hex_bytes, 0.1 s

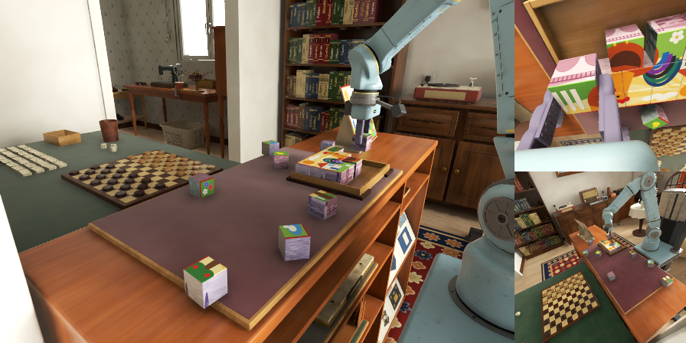R 266 202 802, -1 100 -1, -60 -1 -80, 39. Base. Camera 309, 0 34 94, 100 0 0

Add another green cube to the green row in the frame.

8007EE806800800800990800800800
